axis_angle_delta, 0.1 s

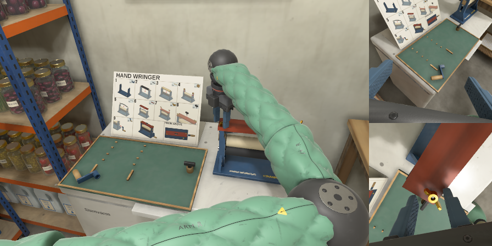R 636 -740 221, 0 0 -100, -89 -45 0, 38. L 693 -11 382, 18 -79 -59, -98 -19 -4, 110. Base. Camera -76 -567 735, 82 -5 -58, -10 -99 -6

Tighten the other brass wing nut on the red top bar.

right position: -0.3 -0.3 0.0; rotation: 0.02 0.01 1.00 4.0
left position: 0.0 0.0 0.0
base: 0.0 0.0 0.0
